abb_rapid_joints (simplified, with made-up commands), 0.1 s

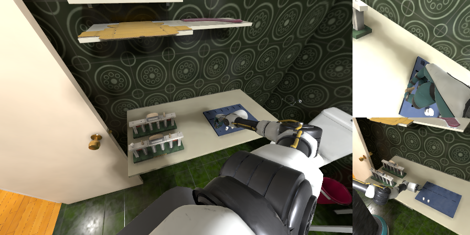R joints -30 70 79 76 -19 14, 319 -645 79, 5 12 -99, 92 -39 0, 4, tips 15 32 124, 16 58 126, 7 44 68, -10 40 60, -21 39 54. Torso joints 461. Base. Head -38 46. Camera 52 -57 764, 55 -43 -72, -62 -79 0
MoveAbsJ [-29.6,70.5,78.8,75.8,-19.5,14.1], v10, fine, tool0;
g_MoveTo 3.7;
Set_thumb [15.1,32.2,124.1];
Set_index [16.2,58.2,125.7];
Set_middle [6.7,43.5,67.5];
Set_ring [-9.6,39.8,59.8];
Set_little [-21.1,39.2,54.4];
Set_torso [461.1];
Set_base [0.0,0.0,0.0];
Set_head [-38.1,45.9];

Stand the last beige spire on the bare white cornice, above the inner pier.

MoveAbsJ [-29.1,68.4,85.7,53.5,-23.1,37.1], v1000, fine, tool0;
g_MoveTo 0.0;
Set_thumb [16.1,43.4,121.1];
Set_index [17.8,47.5,122.2];
Set_middle [6.7,43.5,65.2];
Set_ring [-9.6,40.8,57.5];
Set_little [-20.7,39.2,52.9];
Set_base [0.1,-0.3,0.0];
